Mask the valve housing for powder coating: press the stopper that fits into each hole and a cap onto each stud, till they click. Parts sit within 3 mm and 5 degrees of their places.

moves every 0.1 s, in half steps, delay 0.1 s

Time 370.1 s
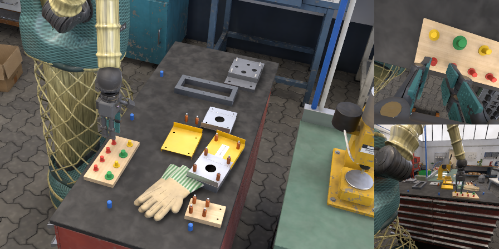C538 R451782589499600500469500405031e441616641

R504516502
R501504503499500497500
R501498503
hold
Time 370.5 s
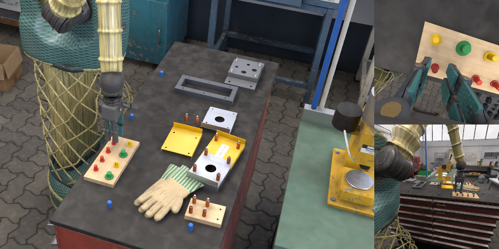C538 R452785589500600500469500405031e440617639

hold
R498502504
R498506508
R499516506
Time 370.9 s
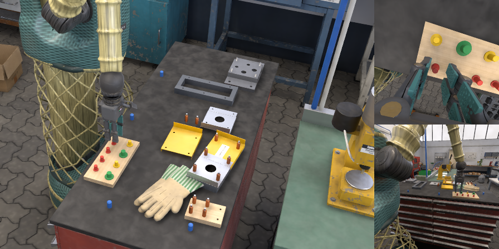C538 R451785590500600500469500405031e440617638

R499526502
R500532500
R500530500
R500516500
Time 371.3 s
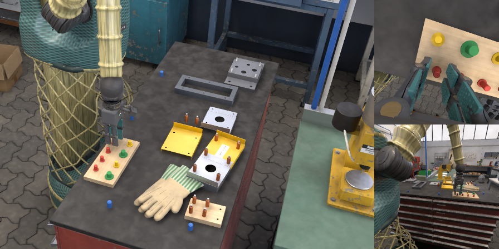C538 R451792590500600500469500405031e441621633

R501504503
hold
hold
R500498500500500500469
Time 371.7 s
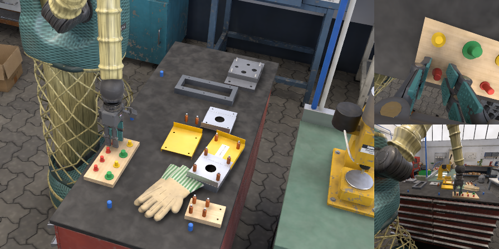C538 R451792590500600500469500405031e441622632

hold
hold
R500500500
hold
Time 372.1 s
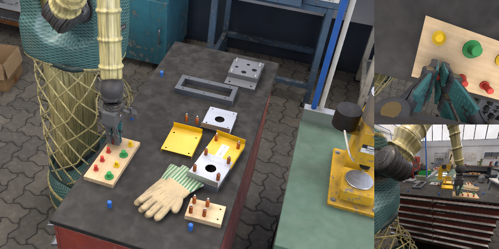C538 R451792590500600500469500405005e441622632

Re490500493
Re476498485
Re467496480
R499500502e466498479
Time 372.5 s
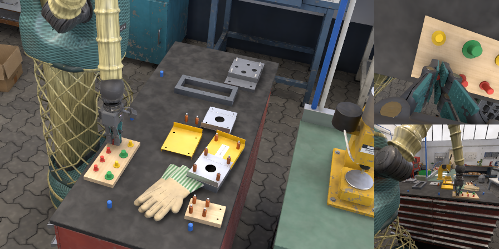C538 R451792590500600500469500405005e438621631

R499500502e466498479
Re466500482
Re466500482
Re469502481
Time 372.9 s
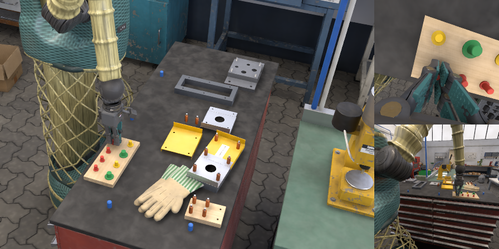C538 R451792590500600500469500405005e429621625

Re469502481
Re467502480
R500500500e466504479
Re466504479
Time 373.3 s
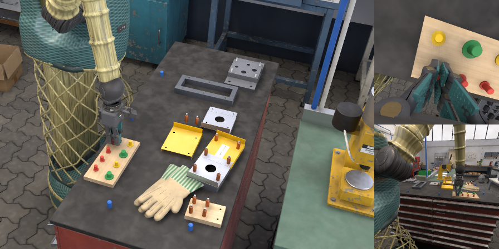C538 R451792590500600500469500405005e424621622

Re464506479
Re462506478
Re459508478
Re458510477
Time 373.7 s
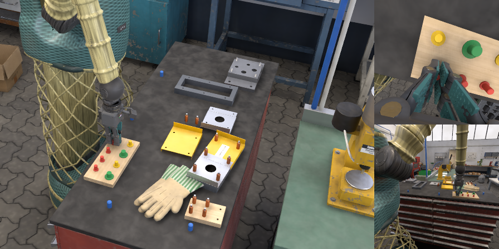C538 R451792590501600500469500405005e414622617

R499500502e455512474
Re452514472
Re448516470
Re443522467
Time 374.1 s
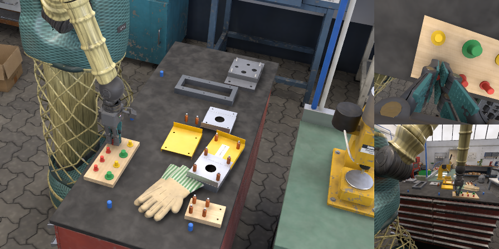C538 R451792590501600500469500405005e404625611

R500492500499500502500e437518473
R500464500e436500497
R507438508
R526422528
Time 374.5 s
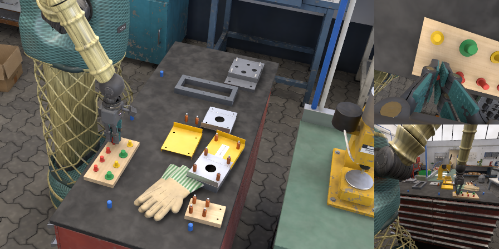C538 R452785590500600500469500405005e390625610

R547426548
R566448563e522470535
R575470572
R579486574
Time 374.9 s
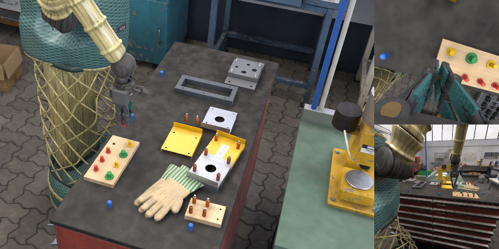C538 R462774601499600499469499405005e392619617

R579494576
R582498580
R582500580e576496527
R581502577e573500525
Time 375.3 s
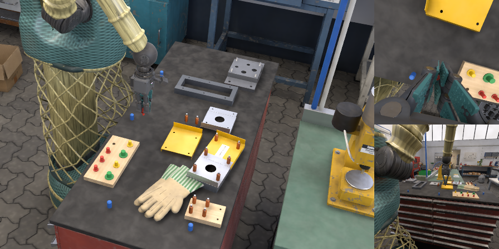C538 R481772620499600499469499405005e414615627

R580502575
R579500576
R580500579
R583500578
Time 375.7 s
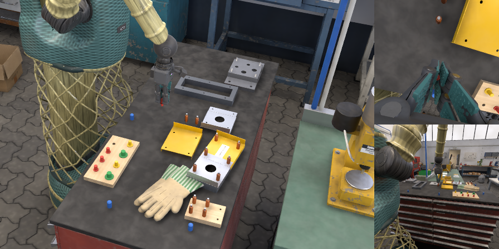C538 R496772634499600500469499405005e426615633

R581500577e567508536
R581500577e564510534
R581502577e563512538
R581500577e563514540
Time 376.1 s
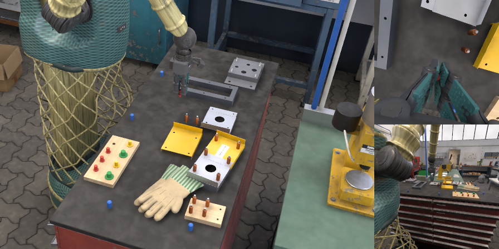C538 R515772653499600500469499405005e445617645

R581500577501500498500e562516542
R581500577e561516544
R581502577e559520543
R582500575e556522543
